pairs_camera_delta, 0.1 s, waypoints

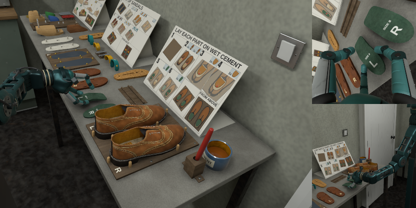R -287 -43 1008, 55 38 74, -65 75 10, 58, tips 0 -35 152, 33 19 153, -33 19 154. Base. Camera 1521, 9 -81 -59

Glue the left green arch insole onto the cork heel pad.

position x=+6 y=-25 z=-25 rotation rx=-0.1 ry=+0.5 rz=+0.8 grip=-15 thumb thumb_x=+0 thumb_y=+0 thumb_z=+0 index index_x=-7 index_y=-4 index_z=-2 middle middle_x=+7 middle_y=-4 middle_z=-2 | base forward=+0 left=+0 turn_left=+0.0
